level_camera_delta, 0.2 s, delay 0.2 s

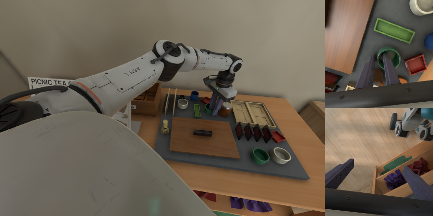R 366 230 -228, 0 100 0, -66 0 76, 128. L 264 483 481, 0 100 1, -37 0 93, 21. Base. Head 49 44. Camera 532, 0 69 72, 100 0 0

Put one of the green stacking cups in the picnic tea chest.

L500500500500500500480
